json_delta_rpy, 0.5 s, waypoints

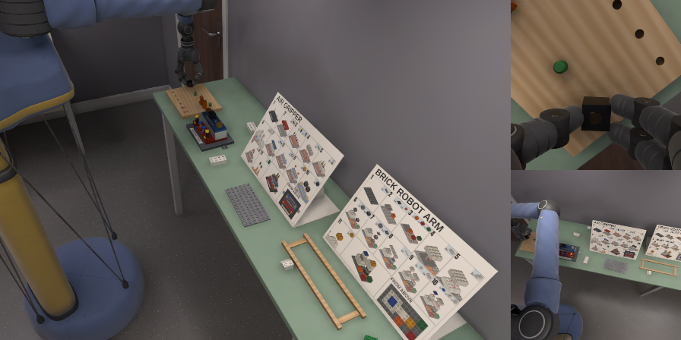R 802 120 65, 0 0 -100, -48 88 0, 23, tips 0 -23 176, 15 22 178, -15 22 178. Base. Camera -207 -1364 1004, 54 54 -65, 73 -69 4

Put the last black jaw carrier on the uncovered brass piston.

{"arm": {"position": {"x": -43.1, "y": -110.3, "z": 49.7}, "rotation": {"roll": 0.0, "pitch": 0.3, "yaw": 12.4}, "grip": 0.05, "thumb": {"thumb_x": 0.0, "thumb_y": 13.4, "thumb_z": -5.0}, "index": {"index_x": 0.0, "index_y": -10.2, "index_z": -3.4}, "middle": {"middle_x": 0.0, "middle_y": -11.9, "middle_z": -3.9}}, "base": {"forward": 0.0, "left": 0.1, "turn_left": 0.0}}
